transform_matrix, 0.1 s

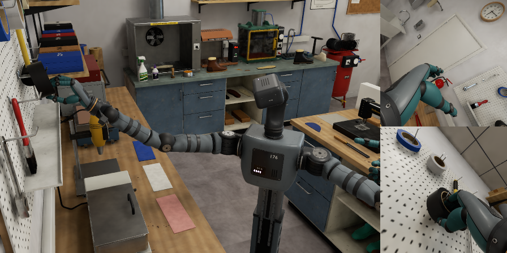R 506 -683 725, 64 -77 4, -6 0 100, 14, tips 14 30 124, 21 60 124, 4 58 124, -12 66 121, -28 66 109. L 425 299 681, 34 -94 7, -94 -33 6, 96, tips 15 12 123, 21 -106 124, 4 -106 125, -13 -107 122, -28 -104 102. Camera 1285 204 1103, -82 -38 -43, -42 91 0
right matrix: 0.764 -0.059 0.643 0.506 0.644 0.002 -0.765 -0.683 0.043 0.998 0.039 0.725; gripper: 0.014; thumb: 0.014 0.030 0.124; index: 0.021 0.060 0.124; middle: 0.004 0.058 0.124; ring: -0.012 0.066 0.121; little: -0.028 0.066 0.109
left matrix: 0.034 -0.940 0.338 0.425 0.087 -0.334 -0.938 0.299 0.996 0.061 0.071 0.681; gripper: 0.096; thumb: 0.015 0.012 0.123; index: 0.021 -0.106 0.124; middle: 0.004 -0.106 0.125; ring: -0.013 -0.107 0.122; little: -0.028 -0.104 0.102

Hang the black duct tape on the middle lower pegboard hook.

right matrix: 0.803 -0.026 0.596 0.509 0.596 0.019 -0.803 -0.687 0.009 0.999 0.031 0.719; gripper: 0.000; thumb: 0.017 0.060 0.111; index: 0.020 0.046 0.119; middle: 0.004 0.051 0.121; ring: -0.013 0.063 0.120; little: -0.027 0.065 0.109
left matrix: 0.032 -0.940 0.338 0.424 0.088 -0.335 -0.938 0.299 0.996 0.060 0.072 0.681
